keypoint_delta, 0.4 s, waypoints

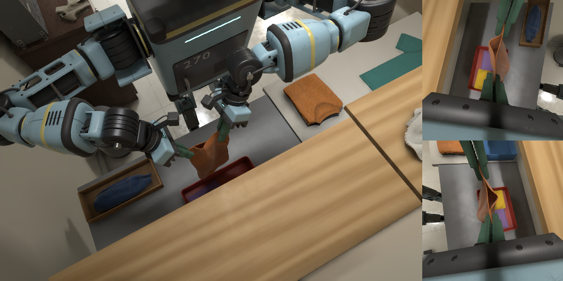R -101 661 231, 57 82 0, 44 -30 -85, 3. L -11 663 279, -27 85 -45, -44 30 84, 3. Base. Camera 1045, -5 93 37, 100 6 0

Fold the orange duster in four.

R506495504496502509500500501 L506495503495502510500500502 B500500500
